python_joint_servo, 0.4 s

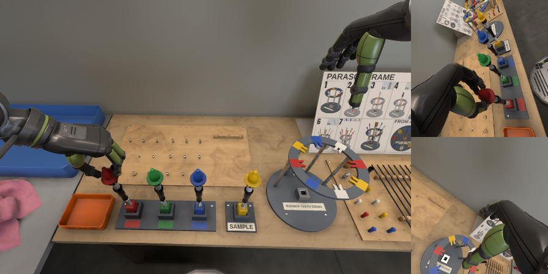R joints 109 63 -71 119 -95 97 -125, 422 -252 412, 0 0 -100, 100 0 0, 96, tips 15 -12 123, 21 106 124, 4 106 125, -13 107 122, -28 104 102. L joints 122 81 -119 131 112 -55 -28, 333 220 240, 0 0 -100, -32 95 0, 19, tips 15 -29 124, 24 -65 125, 6 -60 125, -10 -40 66, -21 -39 59. Torso joints 420. Base. Head 0 49. Camera 99 0 620, 66 0 -75, 0 -100 0
right.servo_j([1.905, 1.100, -1.234, 2.084, -1.664, 1.689, -2.185])
right.gripper.move(0.096)
right.move_thumb(0.015, -0.012, 0.123)
right.move_index(0.021, 0.106, 0.124)
right.move_middle(0.004, 0.106, 0.125)
right.move_ring(-0.013, 0.107, 0.122)
right.move_little(-0.028, 0.104, 0.102)
left.servo_j([2.134, 1.408, -2.080, 2.280, 1.947, -0.964, -0.485])
left.gripper.move(0.019)
left.move_thumb(0.015, -0.029, 0.124)
left.move_index(0.024, -0.065, 0.125)
left.move_middle(0.006, -0.060, 0.125)
left.move_ring(-0.010, -0.040, 0.066)
left.move_little(-0.021, -0.039, 0.059)
torso.move(0.420)
base.move(0.000, 0.000, 0.000)
head.move(-0.001, 0.850)

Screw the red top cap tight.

right.servo_j([1.906, 1.101, -1.233, 2.085, -1.663, 1.690, -2.185])
left.servo_j([1.920, 1.160, -1.905, 2.010, 2.312, -1.314, -1.330])
left.gripper.move(0.003)
left.move_thumb(0.016, -0.039, 0.122)
left.move_index(0.023, -0.059, 0.123)
left.move_middle(0.006, -0.058, 0.123)
left.move_ring(-0.010, -0.040, 0.061)
left.move_little(-0.020, -0.040, 0.055)
